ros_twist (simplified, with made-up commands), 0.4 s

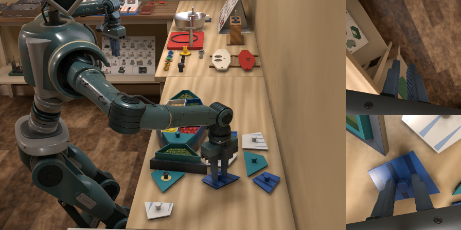R 385 -494 23, 0 0 -100, 98 22 0, 27. L 306 323 181, 0 1 -100, -36 93 1, 12. Base. Camera -176 -1565 847, 32 83 -45, 92 -38 -4

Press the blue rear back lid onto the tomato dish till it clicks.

right_twist: {linear: {x: 0.000, y: 0.000, z: -0.001}, angular: {x: 0.00, y: 0.00, z: 0.00}}
right_gripper: {position: 0.001}
left_twist: {linear: {x: 0.000, y: 0.000, z: 0.000}, angular: {x: 0.00, y: 0.00, z: 0.00}}
left_gripper: {position: 0.012}
cmd_vel: {linear: {x: 0.000, y: 0.000}, angular: {z: 0.000}}
